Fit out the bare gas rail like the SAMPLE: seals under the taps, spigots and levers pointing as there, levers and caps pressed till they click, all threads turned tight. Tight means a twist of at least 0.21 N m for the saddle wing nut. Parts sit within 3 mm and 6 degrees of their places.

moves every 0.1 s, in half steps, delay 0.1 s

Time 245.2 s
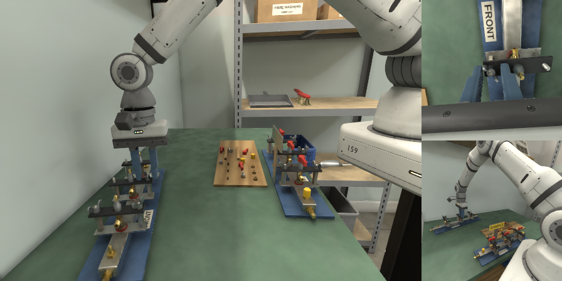C518 R462559366500600500401500488024e536443370

hold
hold
hold
R499498498500506500500
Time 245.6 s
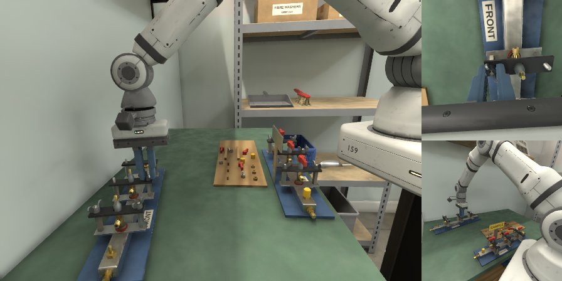C518 R462559366500600500401500488012e536443370

R499498498500538500500
R499498498500570500500
R499498498501586502500
R499498498501588502500
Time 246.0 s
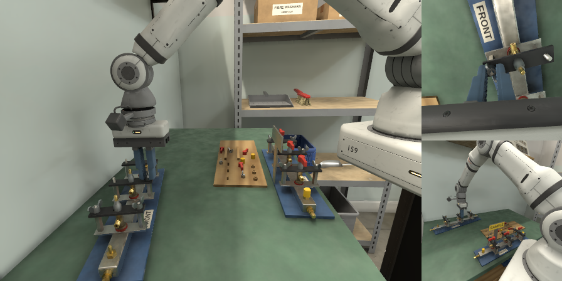C518 R462559366501600500401500514012e535443370

R499498498498578501500
R499498498498564501500
R499498498500546500500
R499498498501532502500
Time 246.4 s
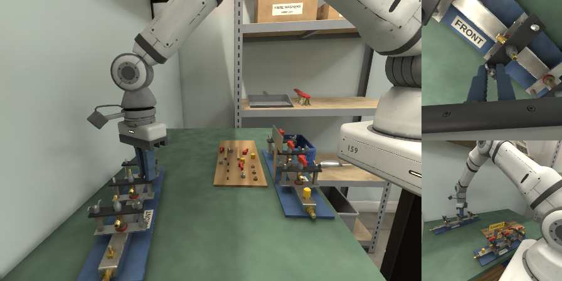C518 R462559366500600500423500564012e536443370

R499498498501518502500
hold
hold
R499498498500502500510
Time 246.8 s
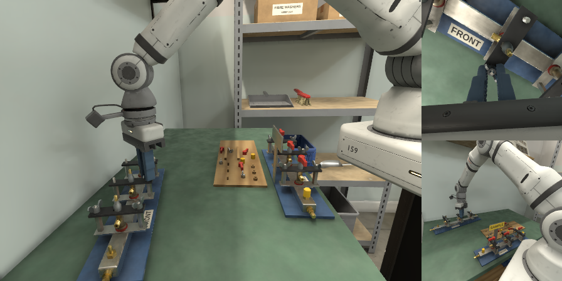C518 R462559366500600500432500574012e536443370

hold
hold
R501500502
R501498502
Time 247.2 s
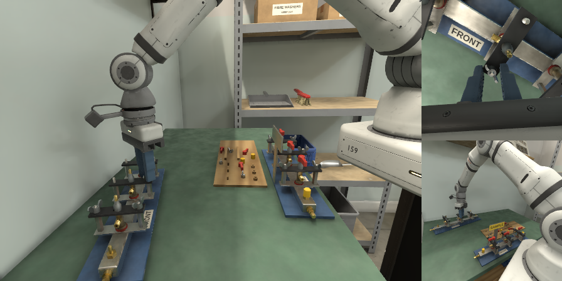C518 R462559365500600500433500574022e536443370

R501484502
R505470502500500500493
R529472516498490501500
R556482531500478500500
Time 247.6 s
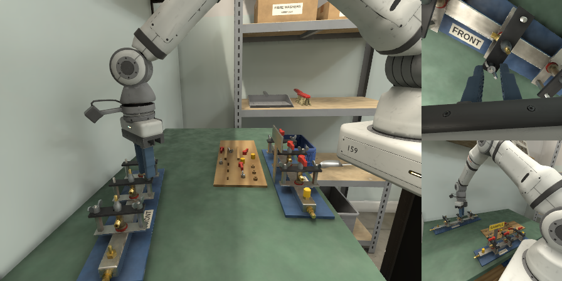C518 R462556366500600500433500574022e537441370

R577488544500468500500
R588490547500464500500
R595494550500464500500
R595496552500462500500
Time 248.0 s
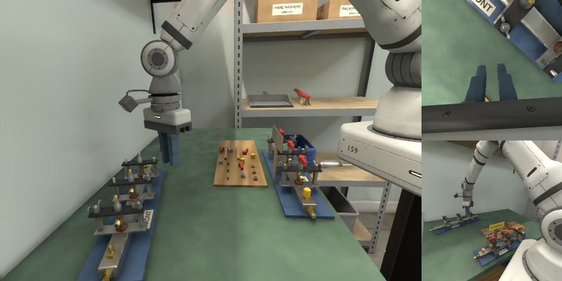C518 R477553374500600500419500559015e546431375

R595498552500462500500
R595498550502462499500
R595500550501462497500
R592504550501464497500
